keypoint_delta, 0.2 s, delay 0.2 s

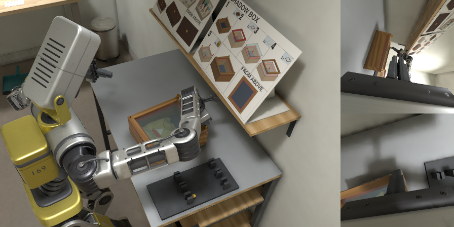R 159 1007 924, 39 90 18, 40 0 -91, 0. L -289 980 1207, 96 3 -28, 3 -100 -1, 4. Base. Camera 1945, 0 72 70, 100 0 0

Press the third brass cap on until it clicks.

R502514501497500502500500494 L501500501501497500500506500 B500500500
